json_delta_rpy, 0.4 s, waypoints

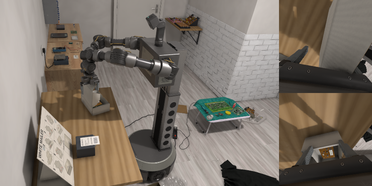R 548 -143 81, -8 37 -93, -98 -20 0, 84. L 582 29 183, 0 0 -100, -98 -21 0, 110. Base. Camera 847 1538 1139, -34 -77 -53, -93 36 8

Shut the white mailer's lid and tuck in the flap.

{"right": {"position": {"x": 0.0, "y": -0.6, "z": -16.0}, "rotation": {"roll": -0.9, "pitch": -0.1, "yaw": -0.1}}, "left": {"position": {"x": -5.3, "y": -2.1, "z": -49.5}, "rotation": {"roll": 0.2, "pitch": 0.1, "yaw": -0.9}}, "base": {"forward": 0.1, "left": 0.0, "turn_left": 0.0}}
